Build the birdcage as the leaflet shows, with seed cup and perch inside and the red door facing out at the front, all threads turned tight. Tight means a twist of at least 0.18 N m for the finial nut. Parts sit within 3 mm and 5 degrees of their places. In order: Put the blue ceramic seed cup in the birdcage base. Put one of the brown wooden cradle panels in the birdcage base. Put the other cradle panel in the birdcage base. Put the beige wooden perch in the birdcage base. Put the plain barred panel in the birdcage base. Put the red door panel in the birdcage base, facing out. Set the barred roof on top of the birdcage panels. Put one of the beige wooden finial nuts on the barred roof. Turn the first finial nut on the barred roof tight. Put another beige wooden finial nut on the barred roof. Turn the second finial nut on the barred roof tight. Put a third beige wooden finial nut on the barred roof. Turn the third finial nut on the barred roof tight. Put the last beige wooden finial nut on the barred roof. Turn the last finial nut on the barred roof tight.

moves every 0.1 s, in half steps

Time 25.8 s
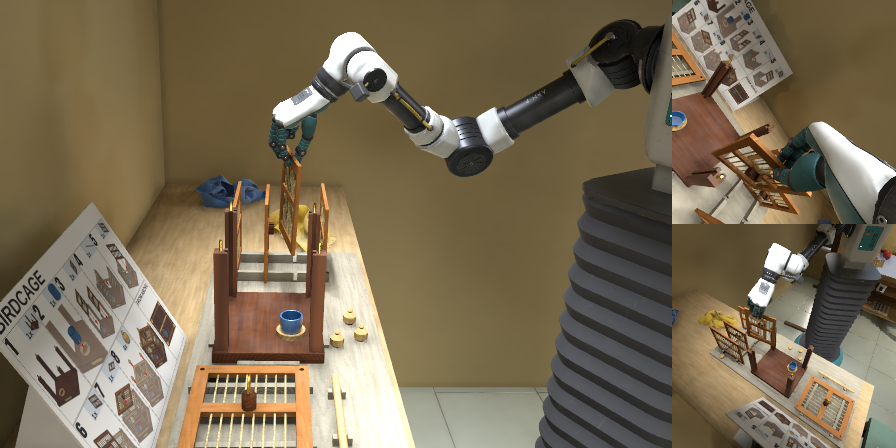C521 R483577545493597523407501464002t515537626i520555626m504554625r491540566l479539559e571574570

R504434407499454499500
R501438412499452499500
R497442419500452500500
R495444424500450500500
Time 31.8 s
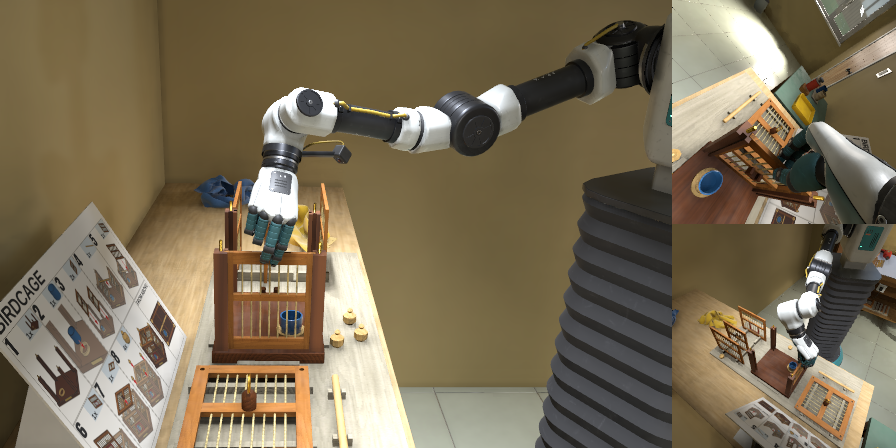C521 R480605489478598502515505401002t515537626i520555626m504554625r491540566l479539559e561554528

hold
Rt498502499i500499500m500501500
R506498500500498500500t499501500i500499500m500501500
Rt500499500i500501500
R506492500501498501500t501498500i499503500m500502500
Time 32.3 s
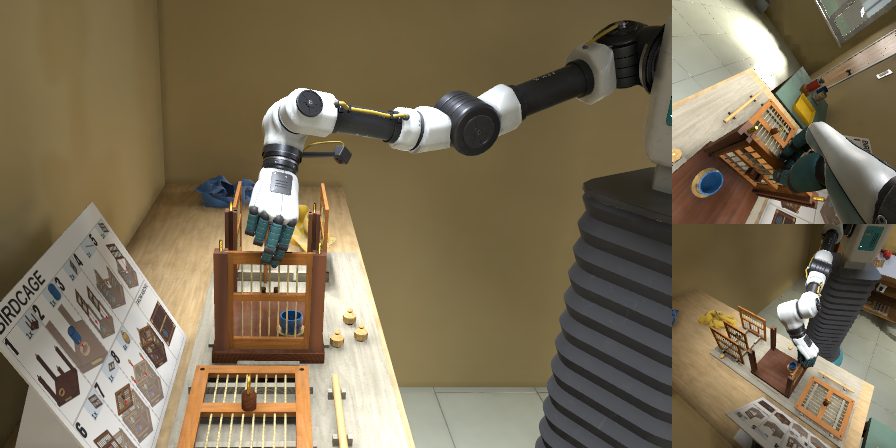C521 R480605488478598502516505401005t514536626i520556626m504555625r491540566l479539559e561554528

R504472501500502500500t501496500i499505500m499505500
R503450506499506499500t501488498i501512499m500513500
R495444524494520494500t500491498i503509499m502510500
R491450545493532487500t500495499
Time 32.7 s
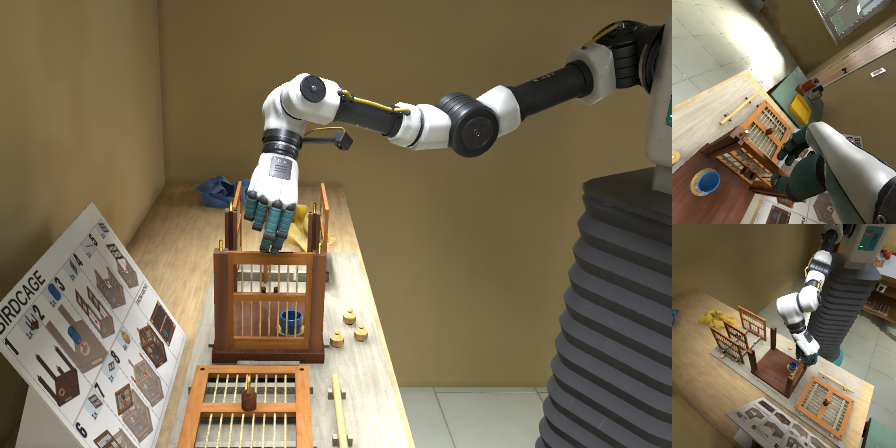C521 R480598490480598502510504401024t515527624i521566625m504566625r491540566l479539559e561555530

R484466575492544483500i502501500
R478478594490552481500m501501500
R476492610492556483500i501500500
R477496614490554484500m501500500
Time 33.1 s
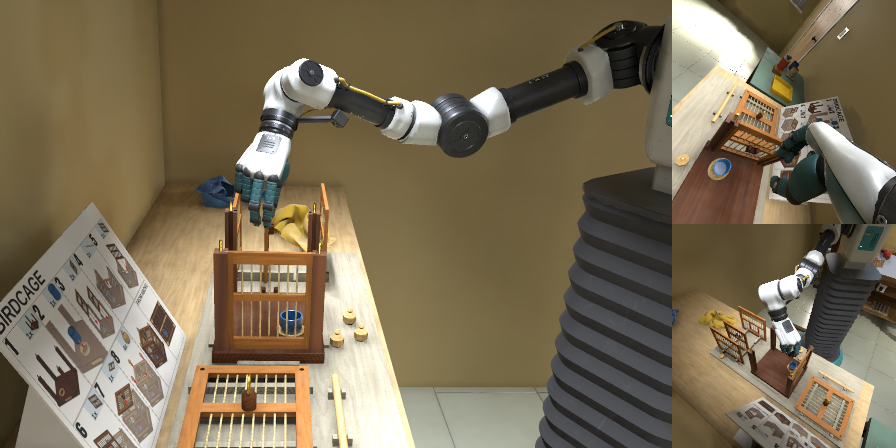C521 R475594508492600501476499403026t515526625i523567625m506568625r491540566l479539559e560558543

R482502616490554487500
R483504617492554489500
R487506619492552489500
R489506617492550489500
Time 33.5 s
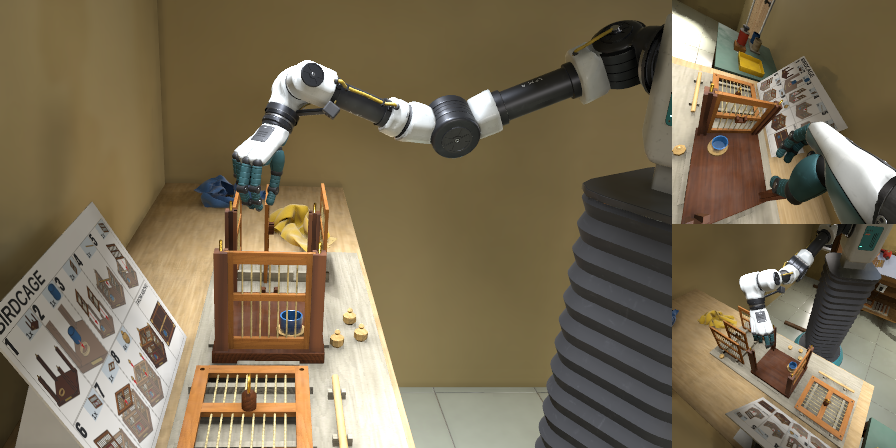C521 R471595532501600495442497418026t515526625i524567625m506567625r491540566l479539559e561561560

R490506619490552490500
R491508620489554491500
R496508622489556491500
R497510617489556491500
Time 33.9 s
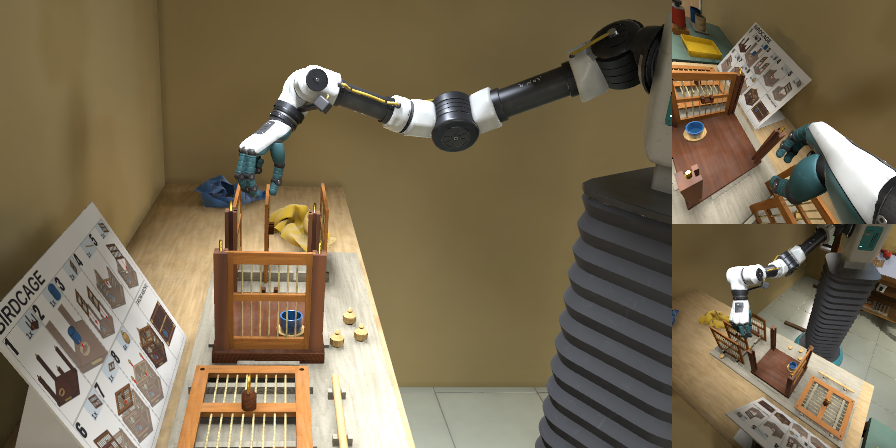C521 R469598555505599487416497445026t515526625i524567625m506567625r491540566l479539559e565562577

R499514616489558491500
R500516609487558493500
R503518586489550494500
R504514555490538496500
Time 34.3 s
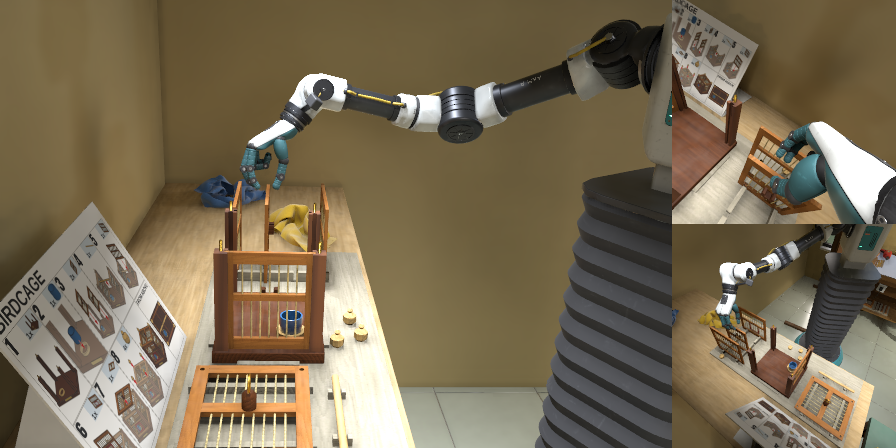C521 R468601577503597477402499482026t515526625i524567625m506567625r491540566l479539559e571560590

R504510524493522499500
hold
hold
hold
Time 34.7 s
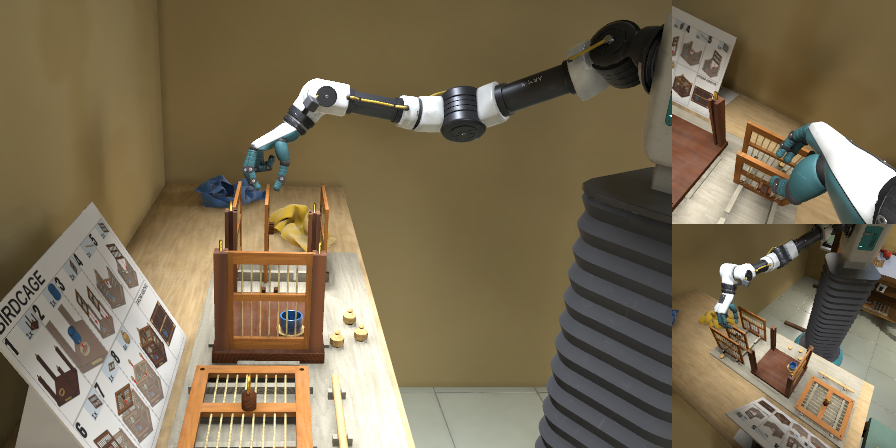C521 R468603580501596473400499491026t515526625i524567625m506567625r491540566l479539559e572561592

R504496499
R504504499
R506516500501500499500
R504526499
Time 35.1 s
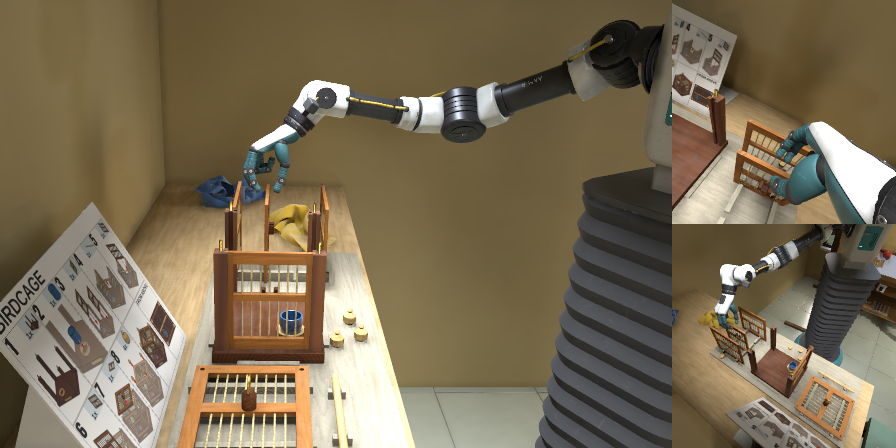C521 R468605580502596474400500491026t515526625i524567625m506567625r491540566l479539559e572561592

R504526499
R504518499
hold
hold
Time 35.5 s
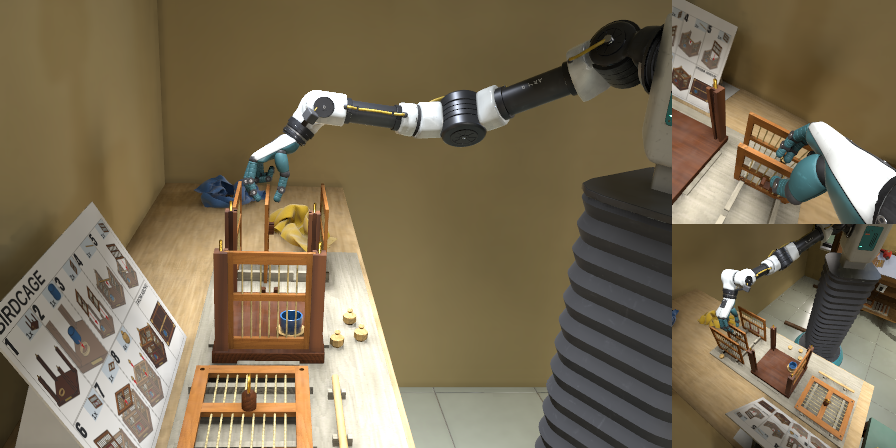C521 R468609580502597474400500491026t515526625i524567625m506567625r491540566l479539559e572563590

hold
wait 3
R501494499
hold
hold
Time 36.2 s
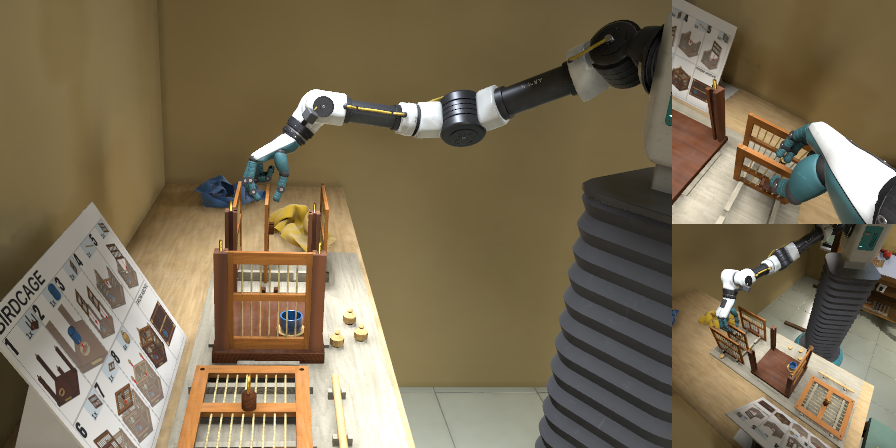C521 R468609580502597474400500491026t515526625i524567625m506567625r491540566l479539559e572563590

hold
Rt501508500i497493500m498492500
Rt501513500i498493500m497492501
Ri499493500m498492501
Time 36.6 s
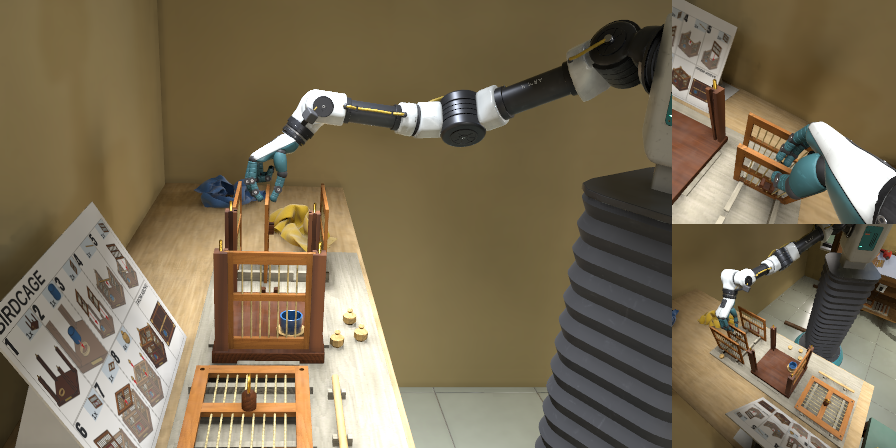C521 R468609580502597474400500491011t516535625i522561625m504560626r491540566l479539559e572563589

Ri500493500m500493500
Ri499493499m500495499
Rt500502500i499496500m500495499
Rt499504499i499496500m500494498
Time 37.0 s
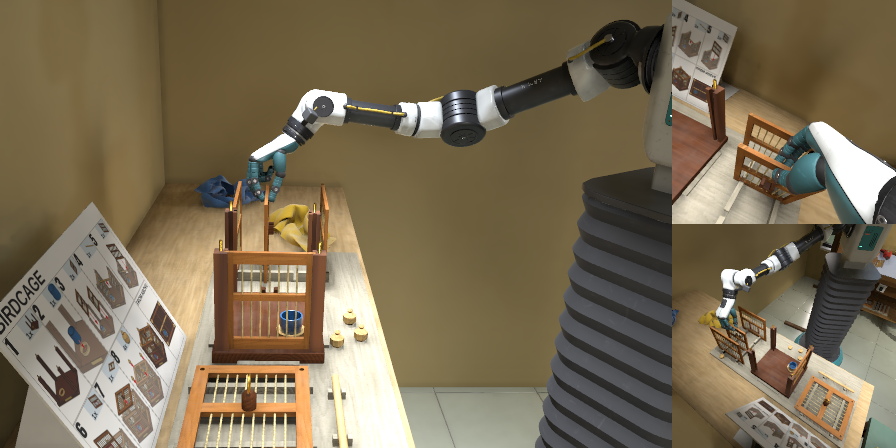C521 R468609580502597474400500491004t516537625i521556626m504556626r491540566l479539559e572563590

Rt499507498i499493499m500493497
Rt499509496m501492496
Rt499512496i500493498
Rt499514495m501494496
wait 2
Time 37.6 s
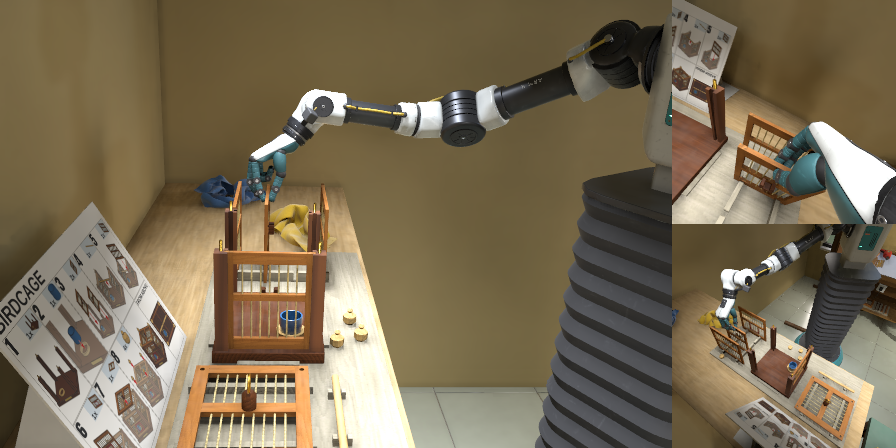C521 R468609580502597474400500491002t515536625i521554626m504554625r491540566l479539559e572563590

R504478499
R504460499
R504450499
R504458499
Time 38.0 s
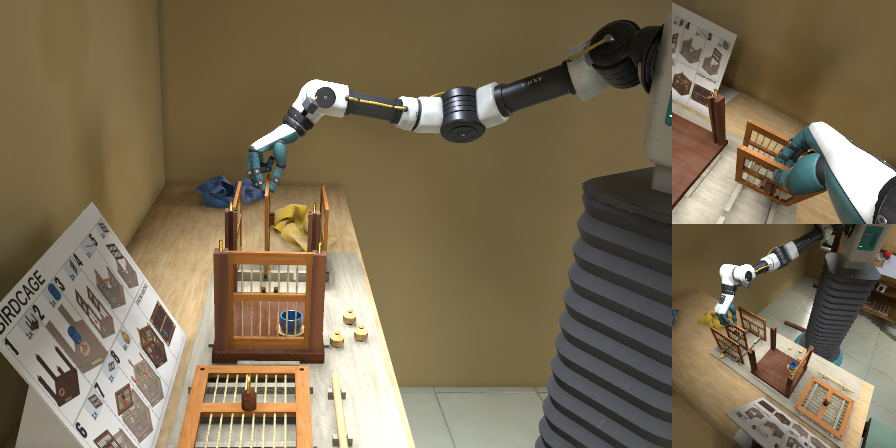C521 R468603580502597474400500491002t515536625i521554626m504554625r491540566l479539559e572561591

R504470499
R504486499
hold
hold
hold
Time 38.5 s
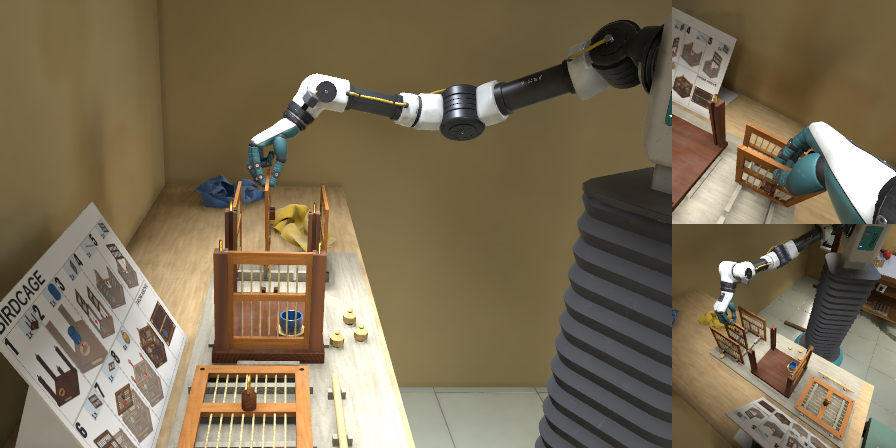C521 R468601580502597474400500491002t515536625i521554626m504554625r491540566l479539559e572560592

R500472506500504500500
R497448514500508500500
R493420524500512500500
R491408528500516500500
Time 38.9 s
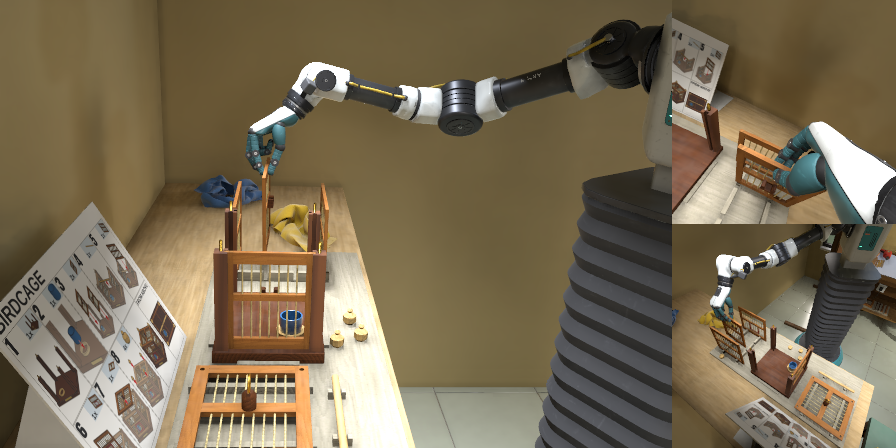C521 R466593583501597474400500496002t515537625i521554626m504554625r491540566l479539559e571557593

R491398531500518500500
R493394532500520500500
R494396531501522499500
R494396531501524499500
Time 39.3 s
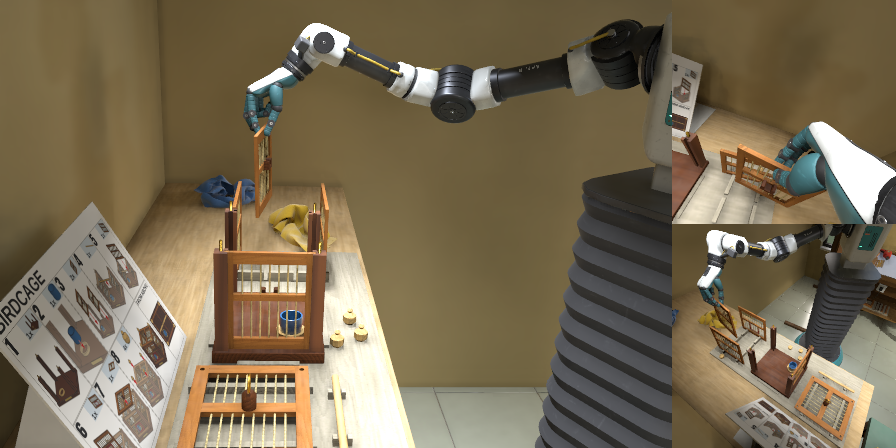C521 R464572590498597474400500510002t515537625i521554626m504554625r491540566l479539559e566549592

R490400530500530500500
R484406530499536501500
R480420525499542501500
R480432520500542503500
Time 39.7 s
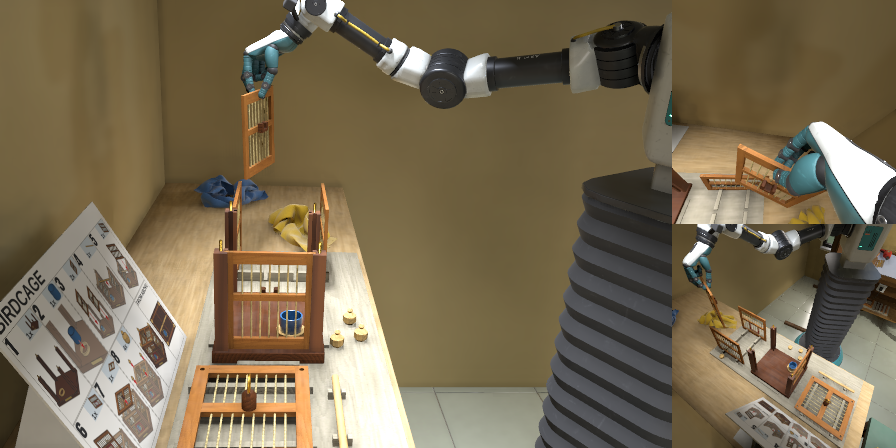C521 R460554596491596474406500533002t515537625i521554626m504554625r491540566l479539559e559540582

R486450511501534501500
R493466507503524503500
R499482504
R503492503501504501500
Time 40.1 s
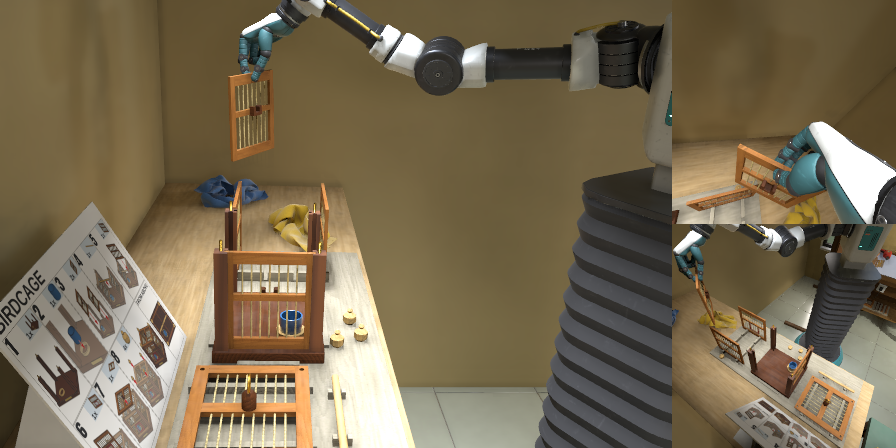C521 R456547598486596477413499550002t515537625i521554626m504554625r491540566l479539559e556534576

hold
hold
hold
hold
